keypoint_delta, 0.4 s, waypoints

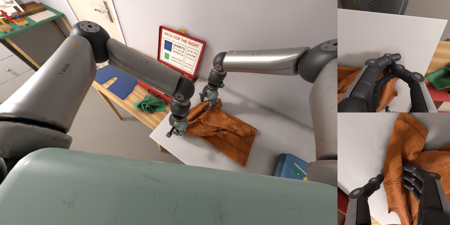R 239 628 439, 2 100 -2, 56 -3 -83, 44, tips 0 -32 145, 23 30 147, 0 30 147, -23 30 147. L 46 594 242, 2 100 -1, -81 2 58, 0, tips 0 -2 141, 23 6 141, 0 -15 149, -23 6 142. Base. Camera 651, 0 86 51, 100 0 0

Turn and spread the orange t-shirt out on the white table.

R500504500497501504502501496t500500500i500500500m500500500r500500500 L501500500498500500498500500t500488492i500500500m500522491r500500500 B500500500
